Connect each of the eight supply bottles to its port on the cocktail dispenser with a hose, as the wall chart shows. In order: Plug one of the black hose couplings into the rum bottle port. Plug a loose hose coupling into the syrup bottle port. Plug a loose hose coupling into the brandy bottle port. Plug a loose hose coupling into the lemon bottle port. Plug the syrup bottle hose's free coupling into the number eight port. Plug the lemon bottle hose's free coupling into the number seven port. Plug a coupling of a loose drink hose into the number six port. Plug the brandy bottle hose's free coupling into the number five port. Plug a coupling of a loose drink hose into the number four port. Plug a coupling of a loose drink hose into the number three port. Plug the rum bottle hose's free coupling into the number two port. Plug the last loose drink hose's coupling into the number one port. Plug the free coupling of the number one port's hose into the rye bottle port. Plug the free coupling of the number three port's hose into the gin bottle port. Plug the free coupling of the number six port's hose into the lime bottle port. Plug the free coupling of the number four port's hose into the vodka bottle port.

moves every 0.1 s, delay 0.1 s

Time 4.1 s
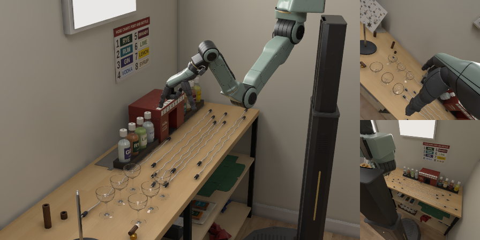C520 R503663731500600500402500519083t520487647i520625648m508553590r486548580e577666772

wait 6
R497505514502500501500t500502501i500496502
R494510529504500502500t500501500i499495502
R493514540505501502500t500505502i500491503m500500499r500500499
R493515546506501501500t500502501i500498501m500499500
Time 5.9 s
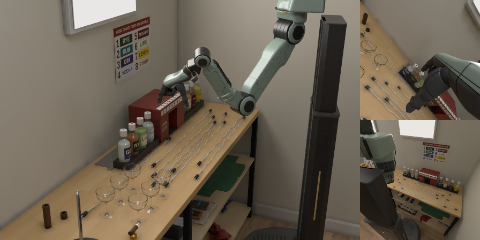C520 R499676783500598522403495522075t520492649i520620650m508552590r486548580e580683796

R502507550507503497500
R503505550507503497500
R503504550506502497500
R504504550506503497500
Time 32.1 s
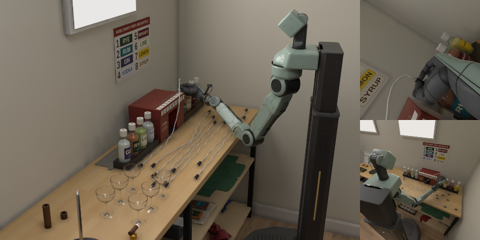C520 R507720972401486506506500600001t526542629i525569631m508554575r486552567e607758871

R500497500t500507497i501493497
Rt501500500i501500500
Rt501499500i500501500
Rt501499500
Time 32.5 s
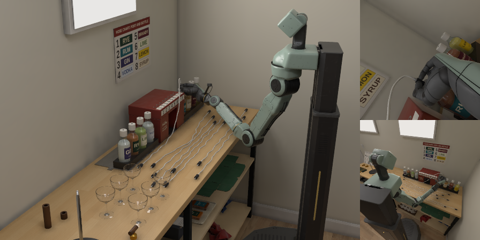C520 R507719972401486506506501600001t525542630i525570631m508554575r486552567e607758871

Rt500499500i499501500
Rt500497500i499503500
Rt499495499i499505499m500499504r500499504
Rt497495499m500498508r500499506
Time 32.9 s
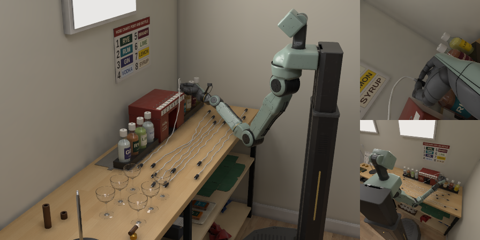C520 R507719972401485506506501600004t526540630i524571631m508554575r486552567e607758871

Rt497498499m500498509r500499507
Rt498501500m500499508r500499507
Rm500500506r500499506
Rr500498505
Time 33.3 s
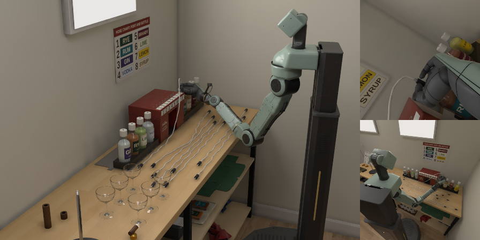C520 R507719972401486506506501600008t523537629i524575630m508552586r486550576e607758871

Rm500501503
Rt499500500m500501503
R501500499t499497500i499502500
R512498499501499499500i499503500
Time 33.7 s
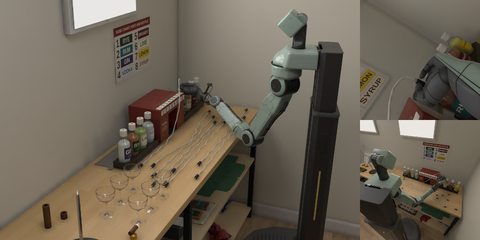C520 R508719972401486506506501600008t522537629i524576630m508553590r486548580e607758871

R524495499502499497500
R526493500505497492500
R521494501508496487500m500500499
R518496503510495486500
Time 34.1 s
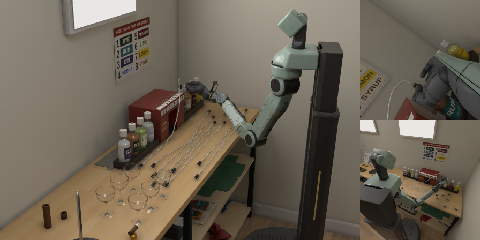C520 R516717972400494503503495600012t522535629i523578630m508553591r486548580e611760871

R517501504510494485500
R516503505510494485500
R516505506510495485500
R515507507510495485500
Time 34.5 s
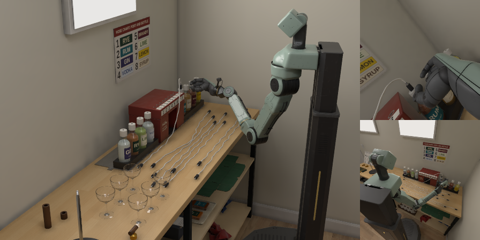C520 R524719973402517496493481598012t522534629i523579630m508553590r486548580e614758876

R513509507509494485500
R512511507509494485500
R512511508510495485500
R512512508510495485500
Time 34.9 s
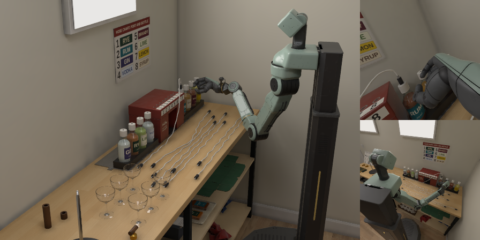C520 R530724976408540492479470593012t522534629i523579630m508553590r486548580e616755882

R511512508509494485500
R510513509509495485500
R510512509510495485500
R510512508509494485500
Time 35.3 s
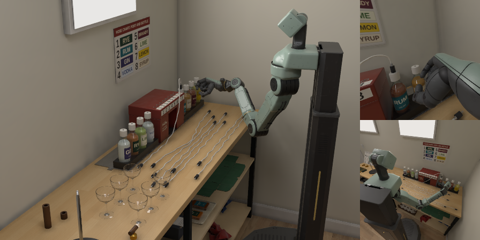C520 R536732981422562493462463585012t522534629i523579630m508553590r486548580e617750889

R510512508509494485500
R510512509510495485500
R509512509510495485500
R509512509509494485500
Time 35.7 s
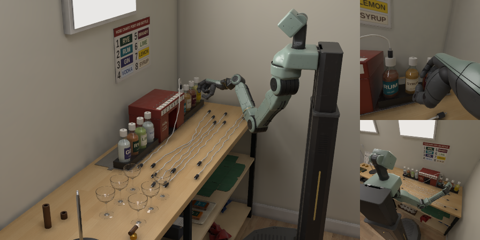C520 R540737984436577497449461577012t522534629i523579630m508553590r486548580e616747892

R510512509509494485500
R510512509510495485500
R509511509510495485500
R509511510510494485500
